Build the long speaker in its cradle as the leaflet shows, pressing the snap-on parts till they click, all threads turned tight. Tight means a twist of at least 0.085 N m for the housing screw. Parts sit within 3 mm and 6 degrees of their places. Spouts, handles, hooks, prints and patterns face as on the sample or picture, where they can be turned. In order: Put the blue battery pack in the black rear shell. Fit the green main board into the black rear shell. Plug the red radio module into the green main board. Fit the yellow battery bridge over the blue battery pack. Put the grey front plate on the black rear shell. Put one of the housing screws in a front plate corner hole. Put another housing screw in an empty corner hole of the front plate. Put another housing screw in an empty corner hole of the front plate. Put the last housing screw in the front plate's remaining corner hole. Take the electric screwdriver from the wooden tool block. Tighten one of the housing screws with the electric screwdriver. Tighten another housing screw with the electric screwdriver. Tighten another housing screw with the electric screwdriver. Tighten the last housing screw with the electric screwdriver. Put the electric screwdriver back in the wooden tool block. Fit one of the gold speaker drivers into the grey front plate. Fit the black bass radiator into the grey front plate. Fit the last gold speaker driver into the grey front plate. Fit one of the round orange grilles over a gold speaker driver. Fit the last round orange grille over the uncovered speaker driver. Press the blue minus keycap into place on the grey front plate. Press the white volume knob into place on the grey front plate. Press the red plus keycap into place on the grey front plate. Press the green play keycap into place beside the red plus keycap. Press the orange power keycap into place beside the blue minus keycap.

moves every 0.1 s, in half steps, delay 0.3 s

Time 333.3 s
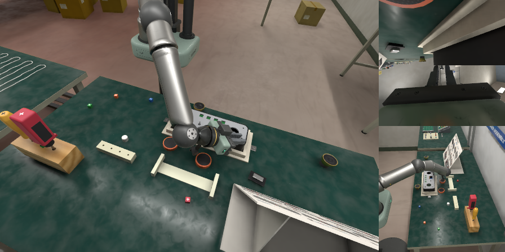C549 R555617342587540528468503595016e477543396

R451464533449474510500
R446482538449472510500
R444496538451470513500
R446500538453466513500
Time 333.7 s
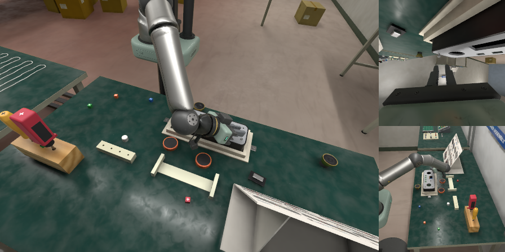C549 R548607347581552526455528584016e475524401

R448504537455464513500
R448506535455462513500
R448504535456460514500
R448504535458458514500
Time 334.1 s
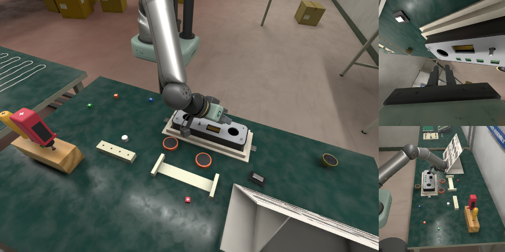C549 R536606355570568522434550556016e472509407

R449504533462458515500
R451504533464456515500
R451504533466454516500
R448502535466454518500
